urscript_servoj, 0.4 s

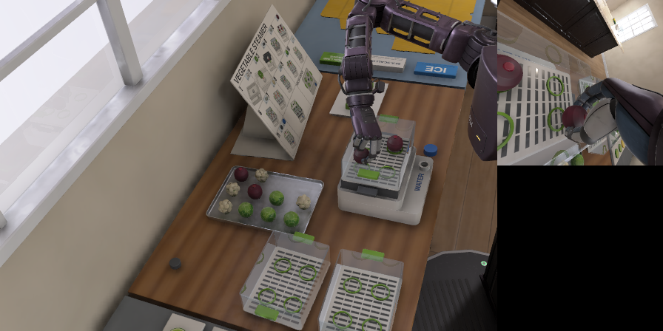R joints 104 41 -99 123 108 -44 -42, 385 12 154, 28 12 -95, -39 92 0, 31, tips 13 16 104, 20 59 105, 5 60 105, -8 35 47, -18 35 43. Torso joints 630. Base. Camera 539 998 1057, 9 -73 -67, -99 -1 -13
servoj([1.8223, 0.7224, -1.7365, 2.1548, 1.8901, -0.7752, -0.7390])
rq_move(157)
set_thumb([0.013, 0.016, 0.104])
set_index([0.020, 0.059, 0.105])
set_middle([0.005, 0.060, 0.105])
set_ring([-0.008, 0.035, 0.047])
set_little([-0.018, 0.035, 0.043])
set_torso([0.630])
set_base([0.000, 0.000, 0.0000])

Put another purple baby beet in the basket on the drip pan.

servoj([1.7764, 0.7185, -1.7671, 2.1614, 1.8212, -0.7396, -0.7288])
rq_move(202)
set_thumb([0.014, 0.028, 0.102])
set_index([0.019, 0.051, 0.103])
set_middle([0.005, 0.056, 0.104])
set_ring([-0.008, 0.035, 0.048])
set_little([-0.018, 0.034, 0.043])
